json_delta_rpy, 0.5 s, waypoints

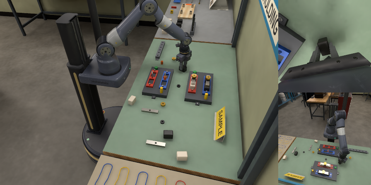R 539 191 870, 1 0 -100, 54 84 0, 31. Base. Camera 631 -1111 1816, -23 70 -67, 96 26 -6

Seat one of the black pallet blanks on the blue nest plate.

{"arm": {"position": {"x": -48.1, "y": -64.5, "z": 72.0}, "rotation": {"roll": 0.5, "pitch": 0.1, "yaw": -32.0}, "grip": 0.20}, "base": {"forward": 0.1, "left": -0.1, "turn_left": 0.0}}
